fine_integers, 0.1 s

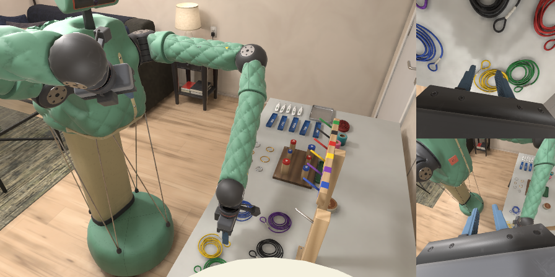R 580 -310 1386, -39 62 -68, 76 63 14, 30. L 789 -142 835, 0 0 -100, 27 -96 0, 44. Camera 1105 -703 1713, -47 66 -59, 82 58 0
57969,-30999,138601,-9513,-22005,-5968,2999,78919,-14204,83488,31096,4239,17,4401

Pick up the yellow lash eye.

57975,-31075,138598,-9517,-22000,-5971,2999,78921,-14241,83449,31095,4308,5,4401
